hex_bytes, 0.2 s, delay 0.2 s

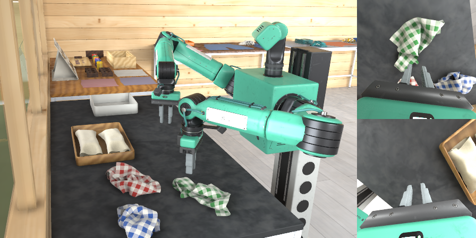R -41 502 1417, 0 100 1, -99 0 16, 23. L 52 534 1054, -1 100 1, -28 1 -96, 25. Base. Camera 649, 1 33 94, 100 -2 0

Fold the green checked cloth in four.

9D96AE87D804802650C9E8E78DF82D7F7800737CC3800800800
